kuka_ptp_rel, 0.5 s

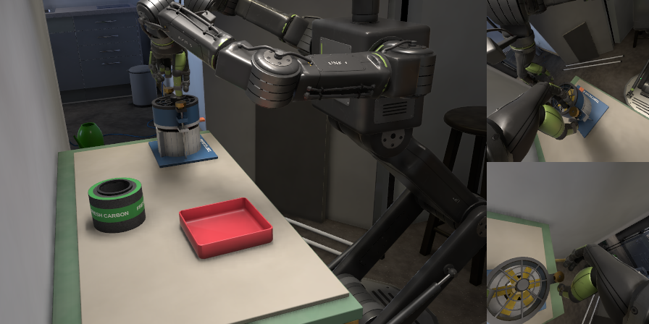R joints 122 46 -103 112 78 -99 98, 476 -232 194, -1 -1 -100, 80 -60 -1, 36, tips 15 21 124, 23 72 125, 6 72 125, -10 40 66, -21 39 60. L joints 94 9 -65 66 112 -90 -47, 476 -55 202, 0 -1 -100, 33 94 -1, 36, tips 15 -21 125, 24 -72 125, 7 -72 125, -10 -40 66, -22 -40 60. Torso joints 333. Base. Camera 672 1103 486, -26 -89 -38, -95 30 -4

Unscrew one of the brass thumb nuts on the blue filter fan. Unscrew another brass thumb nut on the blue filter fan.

R: PTP_REL {A1 0.03, A2 -0.09, A3 0.02, A4 -0.03, A5 0.05, A6 -0.05, A7 0.03}
R: GRIP(36.0)
L: PTP_REL {A1 0.77, A2 -6.12, A3 -0.54, A4 -10.09, A5 2.53, A6 -6.15, A7 -13.28}
L: GRIP(35.6)
